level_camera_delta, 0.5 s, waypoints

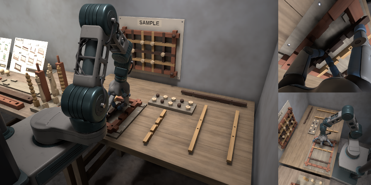R -133 564 880, -20 98 7, -86 -21 47, 9, tips 0 -14 156, 115 0 146, 0 14 156, -118 0 143. Base. Camera 1410, -1 48 87, 100 3 0

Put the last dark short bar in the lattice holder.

R505504498499500496491t500527482i493500505m500459465r507500505 B500500500
